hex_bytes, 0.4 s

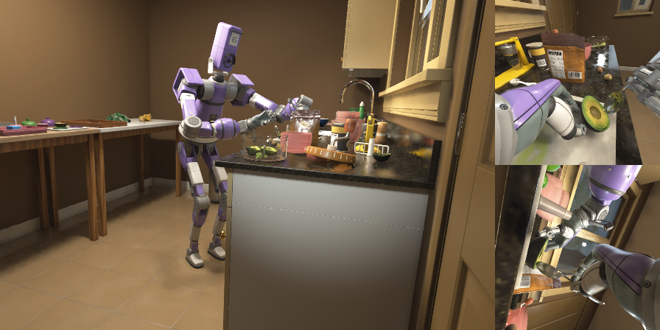R 128 84 1657, 28 -5 -96, 77 -58 25, 0, tips 16 39 124, 22 53 125, 4 52 124, -12 49 121. L 232 157 1671, -47 88 -11, -24 -1 97, 15, tips 15 -25 124, 15 -68 125, 6 -43 74, -10 -40 66. Base. Camera 1099, 1 19 98, 100 -4 0

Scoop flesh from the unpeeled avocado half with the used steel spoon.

8397B27F480480085FFFF8008008008008008008008008008008008008448077B6800800800D6E800800800800800800800800800800800800800800800
